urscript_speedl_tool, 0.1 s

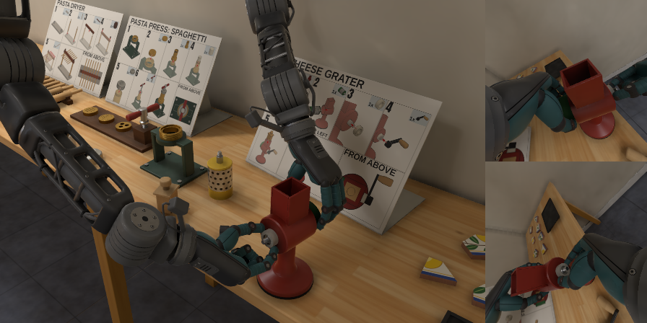R 38 513 588, 69 10 71, 51 64 -58, 16, tips 14 26 124, 15 69 125, 6 45 63, -11 43 56. L 117 507 657, -13 98 -11, -72 -1 69, 47, tips 15 -15 124, 21 -82 126, 4 -72 124, -12 -74 122. Camera 637, 0 52 86, 100 0 0

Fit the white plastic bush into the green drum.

speedl(in_tool([-0.014, -0.001, -0.099, 0.00, 0.00, 0.00]), a=5) # right
rq_move(168) # right
set_thumb([-0.001, -0.027, -0.001]) # right
set_index([0.001, 0.031, -0.001]) # right
set_middle([0.000, 0.010, 0.030]) # right
set_ring([0.000, 0.000, 0.030]) # right
speedl(in_tool([0.000, 0.000, 0.000, 0.00, 0.00, 0.00]), a=5) # left
rq_move(169) # left
set_thumb([0.000, 0.000, 0.000]) # left
set_index([0.000, 0.000, 0.000]) # left
set_middle([0.000, 0.000, 0.000]) # left
set_ring([0.000, 0.000, 0.000]) # left
